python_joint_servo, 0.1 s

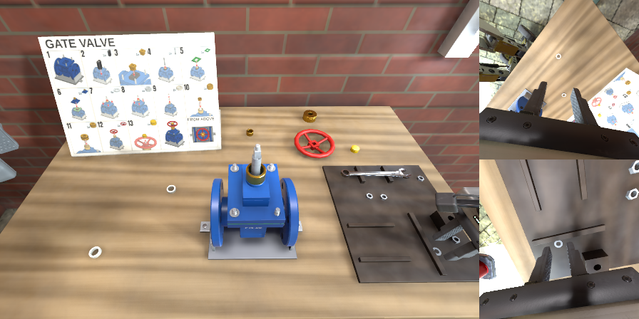R joints 92 94 -118 122 -104 68 -60, 287 -403 31, 0 0 -100, 100 1 0, 27. L joints 146 73 -123 130 -65 97 -7, 301 284 274, 0 0 -100, 87 50 0, 43. Torso joints 353. Base. Head 0 49. Camera 118 0 476, 66 0 -75, 0 -100 0
right.servo_j([1.610, 1.644, -2.057, 2.124, -1.823, 1.193, -1.048])
right.gripper.move(0.027)
left.servo_j([2.540, 1.274, -2.138, 2.260, -1.140, 1.696, -0.115])
left.gripper.move(0.043)
torso.move(0.353)
base.move(0.000, 0.000, 0.000)
head.move(0.000, 0.849)

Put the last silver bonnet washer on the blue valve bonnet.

right.servo_j([1.584, 1.623, -2.076, 2.104, -1.841, 1.148, -1.036])
